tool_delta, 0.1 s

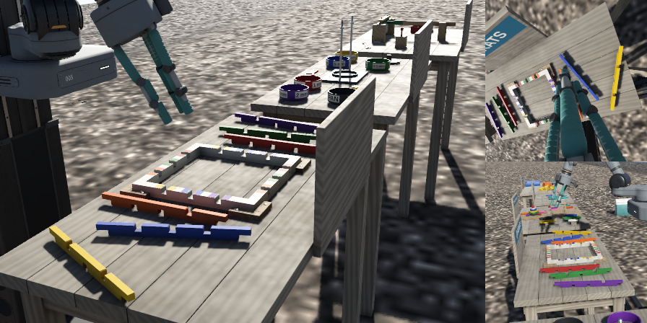R -117 242 882, 43 90 -5, -13 1 -99, 32. Base. Camera 492, -1 36 93, 100 2 0

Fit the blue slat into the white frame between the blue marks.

R500499500499500499500
